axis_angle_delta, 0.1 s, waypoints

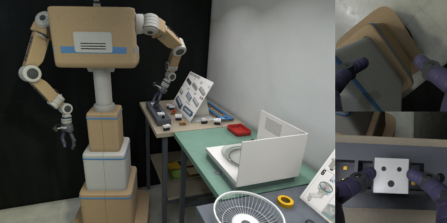R 327 -287 919, -13 51 -85, 97 26 0, 37, tips 0 -27 145, 0 27 146. L -55 224 757, -18 -2 -98, 53 84 -11, 58, tips 0 38 146, 0 -37 147. Base. Camera -1364 -357 1454, 94 -2 -34, -1 -100 1

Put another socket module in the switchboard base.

right position: 0.1 0.0 0.3; rotation: -0.90 -0.29 -0.32 0.5; gripper: 3.1; thumb: 0.0 -0.2 0.0; index: 0.0 0.1 0.0
left position: -0.1 0.0 0.0; rotation: 0.28 -0.92 -0.28 0.1; gripper: 5.9; thumb: 0.0 0.1 0.0; index: 0.0 -0.1 0.0
base: 0.0 0.0 0.0
